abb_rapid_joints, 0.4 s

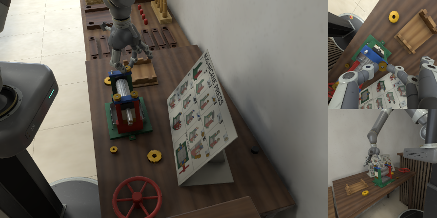R joints -33 30 26 120 -32 41 4, 320 379 212, -1 0 -100, 52 85 0, 19, tips 0 -22 175, 30 107 171, 0 21 176, -30 105 171. Torso joints 883. Base. Camera 532 -427 845, -6 68 -73, 100 9 0
MoveAbsJ [-33.2,29.5,25.7,119.6,-31.7,41.1,4.4], vmax, fine, tool0;
g_MoveTo 19.2;
Set_thumb [0.0,-21.8,174.9];
Set_index [30.3,107.3,170.8];
Set_middle [0.0,20.7,176.1];
Set_ring [-30.3,105.0,171.3];
Set_torso [883.1];
Set_base [0.0,0.0,0.0];

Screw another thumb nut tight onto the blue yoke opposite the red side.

MoveAbsJ [-43.2,27.9,14.2,119.1,-21.8,40.2,45.5], vmax, fine, tool0;
g_MoveTo 4.9;
Set_thumb [0.0,6.2,162.0];
Set_index [30.3,107.7,169.5];
Set_middle [0.0,-16.5,157.2];
Set_ring [-30.3,97.0,175.3];
